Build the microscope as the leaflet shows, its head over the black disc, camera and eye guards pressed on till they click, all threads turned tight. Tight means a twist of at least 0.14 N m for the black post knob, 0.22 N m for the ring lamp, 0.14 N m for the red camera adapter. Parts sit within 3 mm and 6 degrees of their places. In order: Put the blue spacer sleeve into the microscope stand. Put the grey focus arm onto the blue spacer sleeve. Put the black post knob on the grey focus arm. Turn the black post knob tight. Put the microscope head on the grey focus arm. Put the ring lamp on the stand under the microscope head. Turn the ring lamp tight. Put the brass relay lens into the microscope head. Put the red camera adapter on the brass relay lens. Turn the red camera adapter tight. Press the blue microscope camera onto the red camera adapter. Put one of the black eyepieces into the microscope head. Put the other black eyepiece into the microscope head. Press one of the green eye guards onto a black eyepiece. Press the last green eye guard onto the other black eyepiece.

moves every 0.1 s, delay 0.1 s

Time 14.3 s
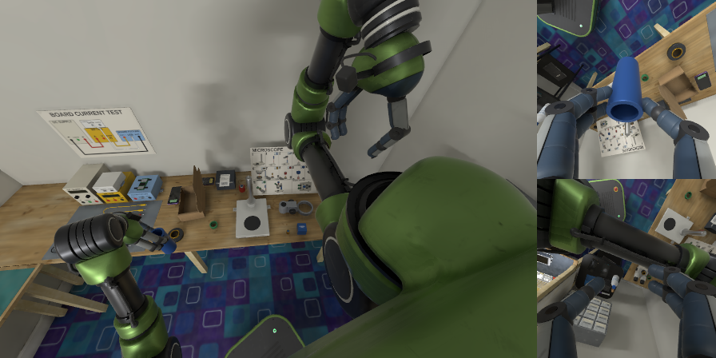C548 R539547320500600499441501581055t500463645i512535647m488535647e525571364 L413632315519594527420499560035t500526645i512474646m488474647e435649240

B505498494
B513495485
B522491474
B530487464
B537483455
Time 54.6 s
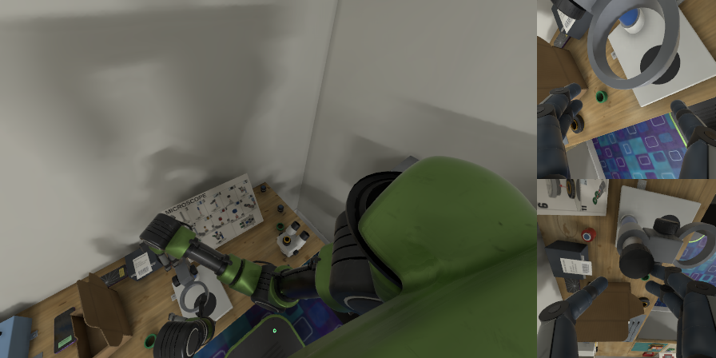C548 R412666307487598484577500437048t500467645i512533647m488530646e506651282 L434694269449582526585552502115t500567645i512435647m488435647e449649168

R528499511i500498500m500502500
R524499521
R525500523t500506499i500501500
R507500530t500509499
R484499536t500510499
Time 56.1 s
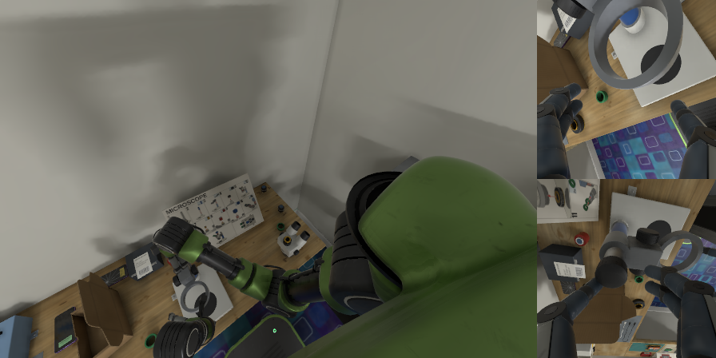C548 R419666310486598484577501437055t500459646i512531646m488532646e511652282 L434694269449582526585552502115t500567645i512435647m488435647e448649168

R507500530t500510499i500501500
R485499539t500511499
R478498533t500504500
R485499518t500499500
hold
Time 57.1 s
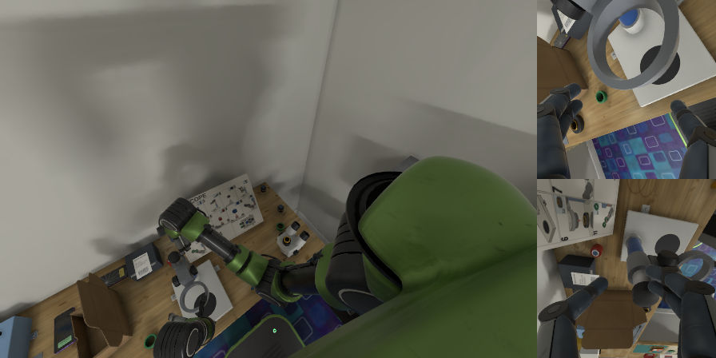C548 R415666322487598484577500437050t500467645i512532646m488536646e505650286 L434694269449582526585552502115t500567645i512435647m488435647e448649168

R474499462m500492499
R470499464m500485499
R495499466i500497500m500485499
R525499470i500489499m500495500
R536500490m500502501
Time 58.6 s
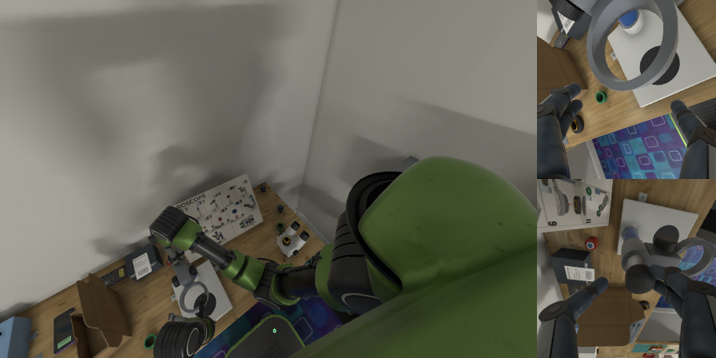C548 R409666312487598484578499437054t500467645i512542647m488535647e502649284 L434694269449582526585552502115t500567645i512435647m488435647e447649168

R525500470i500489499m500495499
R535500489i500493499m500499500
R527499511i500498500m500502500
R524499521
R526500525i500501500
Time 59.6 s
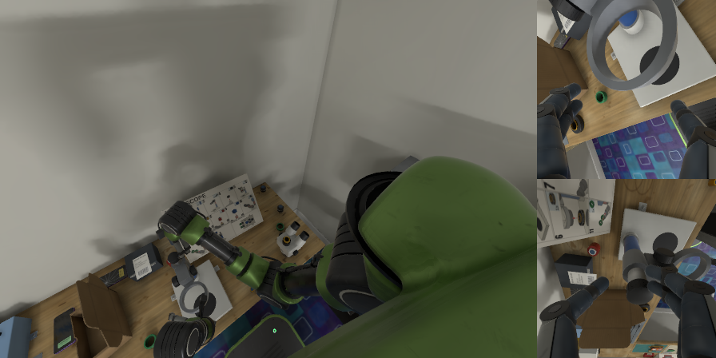C548 R414666318488598484578499437050t500469645i512532646m488540647e505650285 L434694268449582526585552502115t500567645i512435647m488435647e447649168

R470498464m500490500
R495498464i500498500m500488499
R523499468i500490499
R534500489i500493500m500499500
R527499511i500498500
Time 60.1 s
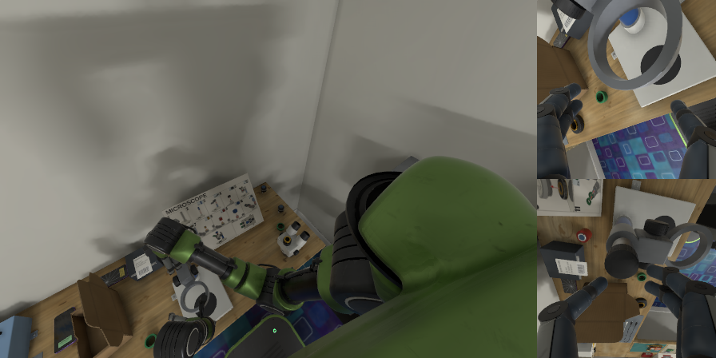C548 R416666306487598484577500437047t500467645i512532646m488530646e510652281 L435694269449582526585552502115t500567645i512435647m488435647e449649169

R524499522m500502500
R526501526t500504500m500501500
R509501533t500509499
R485500537t500511499
R472498517t500504499
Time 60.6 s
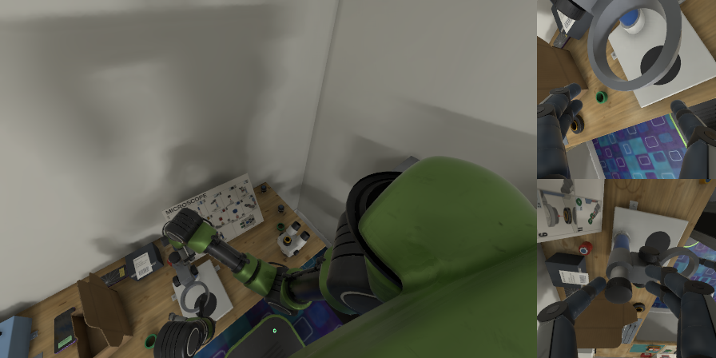C548 R419666318487598484577500437047t500468645i512532646m488532646e509652284 L434694269449582526585552502115t500567645i512435647m488435647e447649168

R472499489t500499500
R471499470
R470498465m500490499
R494498464i500499500m500487499
R522499466i500490499
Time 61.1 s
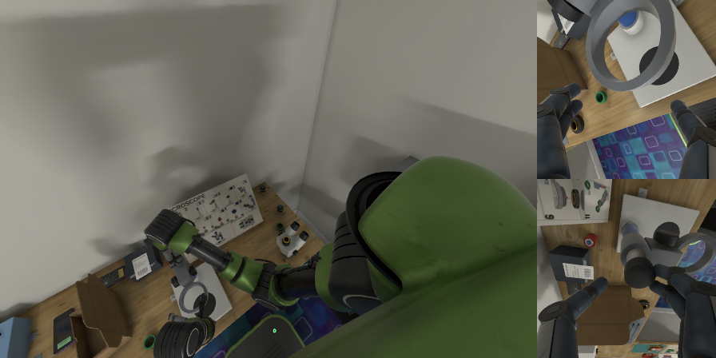C548 R408666310487598484578500437051t500467645i512538647m488532646e502649283 L434694269449582526585552502115t500567645i512435647m488435647e447649168

R534500488i500492499m500499500
R524499511i500498500
R507500522m500502500
R497502522t500503500
R495502512
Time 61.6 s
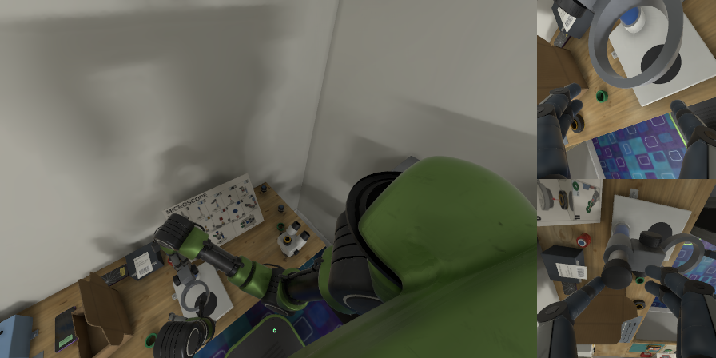C548 R416666311487598484577500437049t500465645i512532646m488531646e509652283 L434694269449582526585552502115t500567645i512435647m488435647e448649169

Rt500502500
R500499500
hold
hold
Rt500504500i500496500m500496500
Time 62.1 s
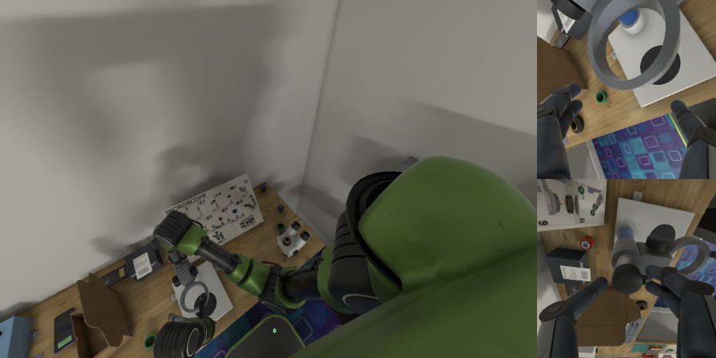C548 R415666313487598484577500437047t500467646i512532646m488532646e508651283 L434694269449582526585552502115t500567645i512435647m488435647e448649168

Rt500505500i500495500
Rt500505500m500496500
Rt500505500i500495500m500496500
Rt500505500i500495500m500496500
Rt500505500i500495500m500496500
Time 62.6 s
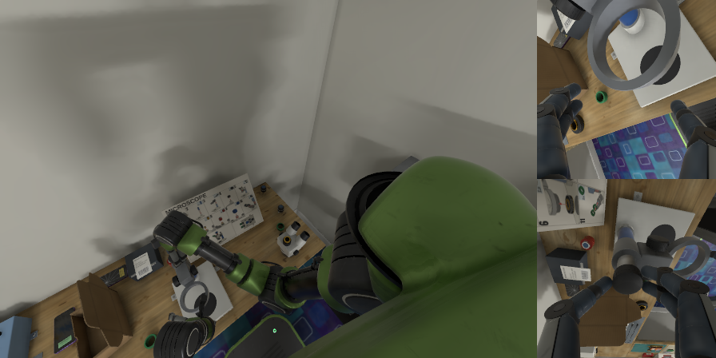C548 R415666312487598484577500437034t500474646i512525646m488526646e508651283 L434694269449582526585552502115t500567645i512435647m488435647e448649168

Rt500501500i500495500m500496500
Ri500501500m500496500
Rt500506498i500497499m500498499
Rt500514495i500491497m500493498
Rt500522492i500485495m500487496
Rt500522491i500484494m500485495
R501499499500501500500t500521492i500484495
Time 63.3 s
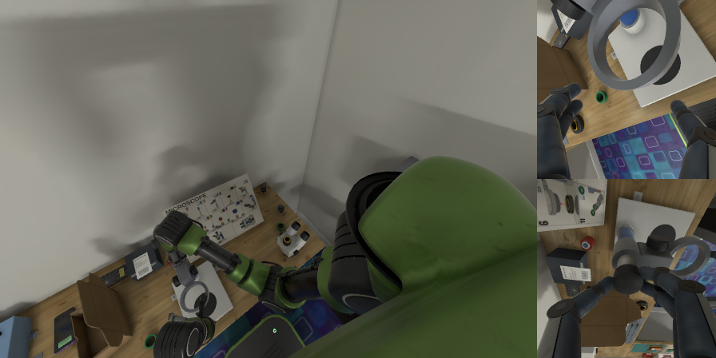C548 R415666312487598484577500436029t500477645i512523646m488523646e508651283 L434694269449582526585552502115t500567645i512435647m488435647e448649168

R502499499500508500500m500485495
R502499499500516500500
R502499499500521501500
R502499499500523501500
R502499498500524500500
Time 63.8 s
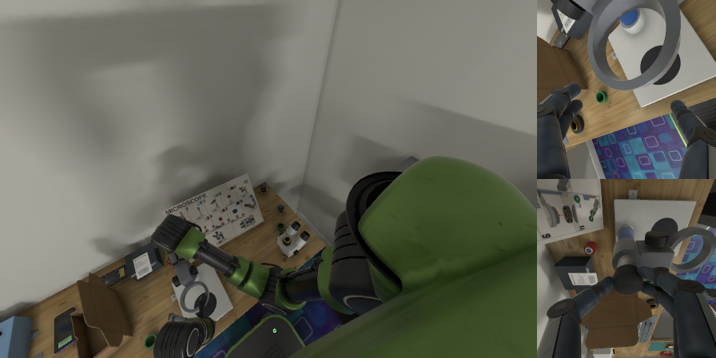C548 R416666313483598487562500422028t500477645i512521646m488524646e508652281 L434694269449582526585552502115t500567645i512435647m488435647e448649168

R501499498500525500500
R500499497500525500500i500487496m500482495
R499499497500525500500
R498499496500525500500
R497498497500524501500i500490497m500481494
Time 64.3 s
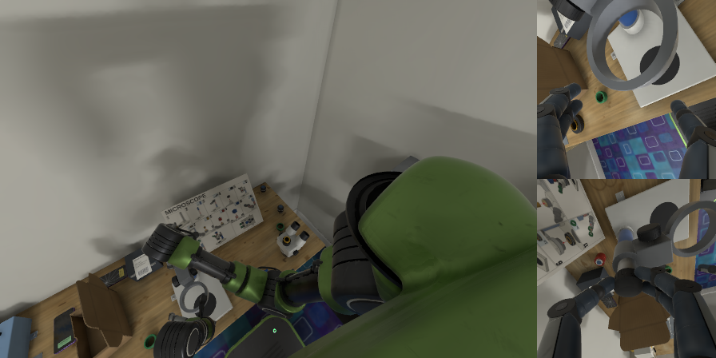C548 R416667313481598494530500405027t500478644i512518645m488525646e506651280 L434694269449582526585552502115t500567645i512435647m488435647e447649168

R496498497500517501500
hold
hold
Ri500490496m500482495
hold
Rt500514495i500493497m500487497
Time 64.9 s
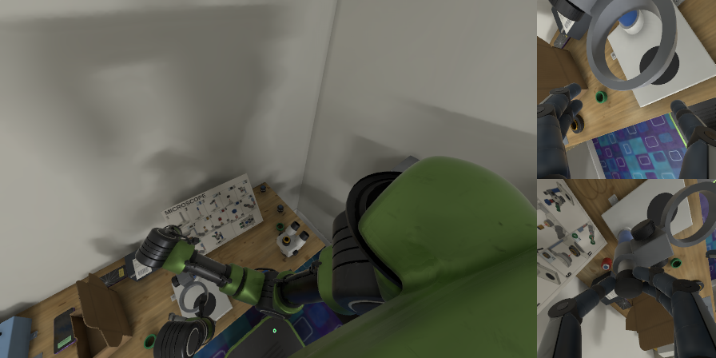C548 R416666313480598496517499401026t500479644i512517645m488526646e504651279 L434694269449582526585552502115t500567645i512435647m488435647e447649168

Rt500505498i500498499m500495499
Rt500499500i500501500m500501500
Rt500498500i500502500m500502500
Rt500497500i500503500m500503500
Rt500497500i500503500m500504500
Rt500492500i500511500m500505500
Rt500491500i500513500m500502500
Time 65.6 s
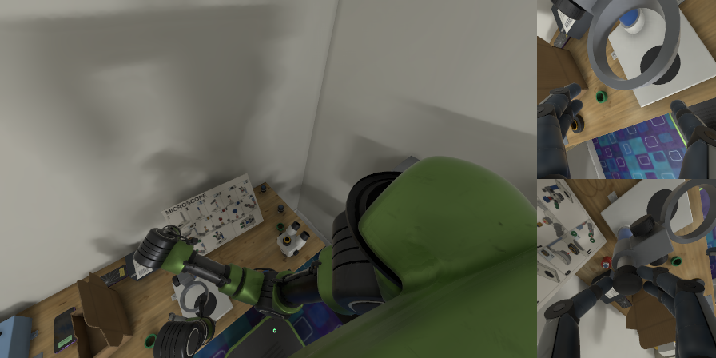C548 R416666313480598496516500401036t500473645i512523646m488530646e505651279 L434694269449582526585552502115t500567645i512435647m488435647e448649168

Rt500494501i500512500
Rt500498500i500504500
Ri500499500
Rt500501500
hold
hold
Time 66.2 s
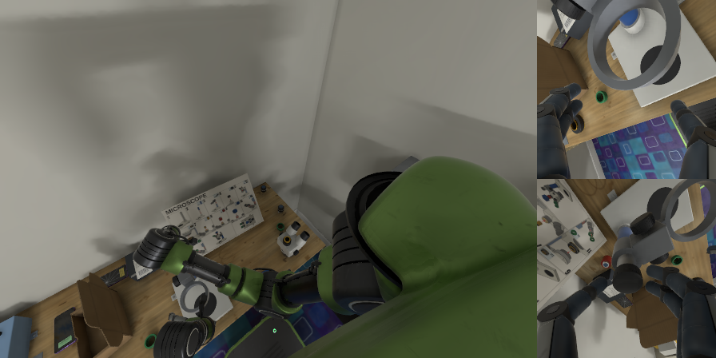C548 R416666312479598497516500401048t500467645i512533646m488532646e505651279 L434694269449582526585552502115t500567645i512435647m488435647e448649168

R504489500t500491500i500509500m500510500
R507477499500501501500t500482500i500517500m500518500
R515469495498501508500t500476500i500524500m500524500
R522470489495501516500t500481500i500519500m500519500
R531482483491502525500
R536493478487503532500
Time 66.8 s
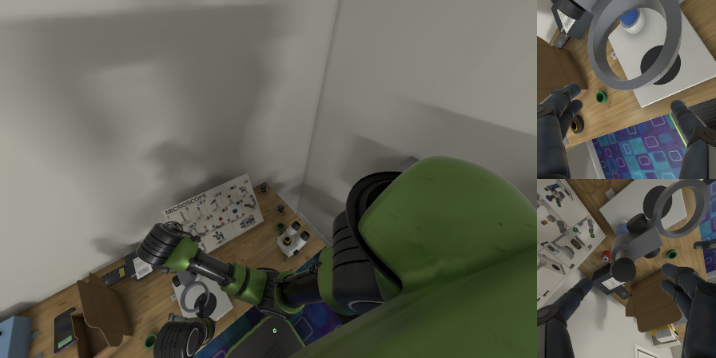C548 R421656310467594493514498401097t500442645i512557647m488557647e513653278 L434694269449582526585552502115t500567645i512435647m488435647e448649168

R538499474482504535500
R536499472479505535500
R534498472476507533500
R532499473473510530500
R534503475471513527500
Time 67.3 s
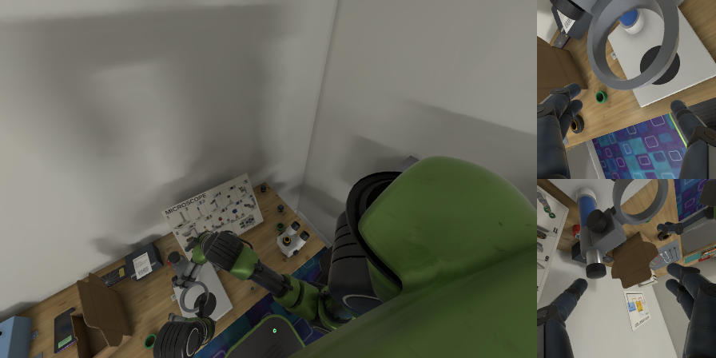C548 R434655298425561475512476404102t500440645i512559646m488559647e553655265 L434694269449582526585552502115t500567645i512435647m488435647e448649168

R537508477469515524500
R541515479468517519500
R544521479466518515500
R544528479465518510500
R541534478463517506500
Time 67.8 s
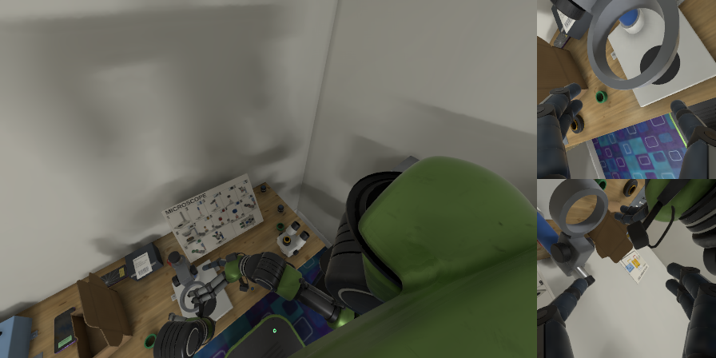C548 R451659288405520478504434425102t500440645i512559646m488559647e584640248 L434694269449582526585552502115t500567645i512435647m488435647e448649169

R536542478462516503500
R530548478462514501500
R522555478464511499500 L500499501500503501500
R514559479467508497500 L500497501500507502500
R506562479475503495500 L501494502500513504500
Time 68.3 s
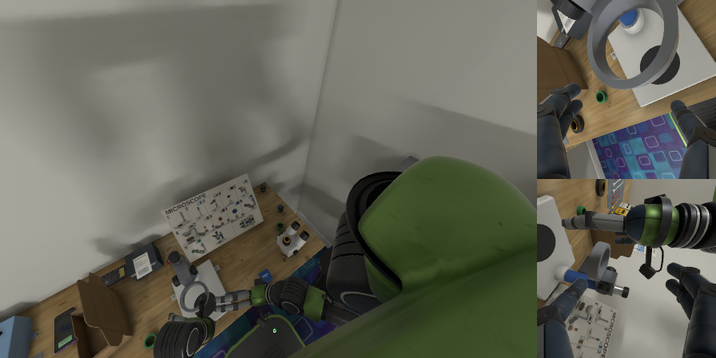C548 R465679279401508492494404473102t500440645i512559646m488559647e596632249 L434694269449582527585553501115t500567645i512435647m488435647e447649168

R499561479483499494500 L501492503500518506500
R494553480494494494500 L503488506500526510500
R493542482501491495500 L505483509501532513500
R494528487505491496500 L509480511500536515500
R496516491506493497500 L511479513500537515500
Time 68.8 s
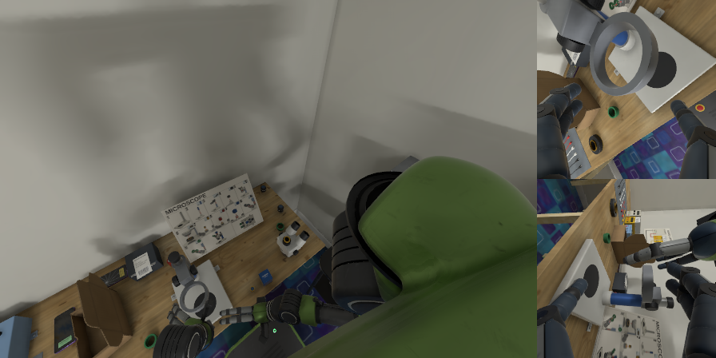C548 R465703270402514486487401490102t500440645i512559646m488559647e591639260 L436688272452575546572564472115t500567645i512435647m488435647e445648166

R498507495 L515479516500538514500
L518480517500536512500
L514486512500525508500
hold
L502498501500504501500
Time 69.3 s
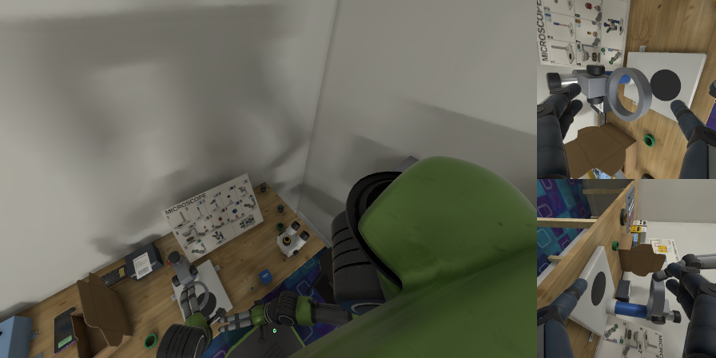C548 R464706268403517482486402485102t500440645i512559646m488559647e590639262 L442680279467567567537574444115t500567645i512435647m488435647e442648168

L500500500
hold
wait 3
R499500500 L499500500
R498500500 L499500501
hold
